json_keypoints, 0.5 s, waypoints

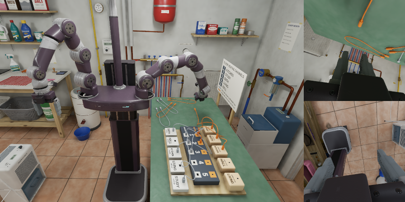R 283 -323 319, 0 0 -100, 0 -100 0, 94. L -206 630 151, -70 5 -71, 9 -98 -16, 27. Base. Camera 1059 228 823, -88 1 -48, 0 100 1
{"right": {"points": [283.2, -323.5, 439.0, 283.5, -266.5, 319.0, 283.5, -380.5, 319.0]}, "left": {"points": [-121.8, 623.9, 236.5, -203.9, 607.2, 147.5, -207.9, 653.2, 154.8]}, "base": [0.0, 0.0, 0.000]}

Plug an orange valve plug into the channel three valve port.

{"right": {"points": [283.7, -323.3, 438.8, 283.9, -266.5, 318.7, 283.9, -380.5, 318.9]}, "left": {"points": [-137.1, 636.0, 124.0, -228.7, 611.2, 46.9, -229.2, 658.1, 46.6]}, "base": [0.1, 0.0, 0.000]}
